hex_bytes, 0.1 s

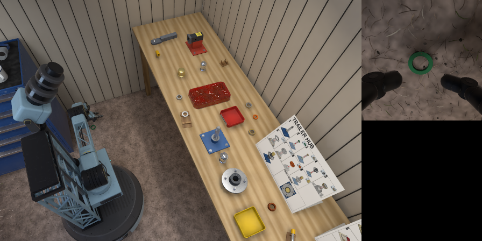R -809 2146 1299, 0 100 -1, 55 1 84, 54, tips 0 -40 162, 30 124 157, 0 37 164, -30 125 157. Base. Camera 2212, 3 85 53, 100 -3 0

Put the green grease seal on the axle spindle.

7FC7F98868017FF80EA5F800800800800800800800800800800800800800800800
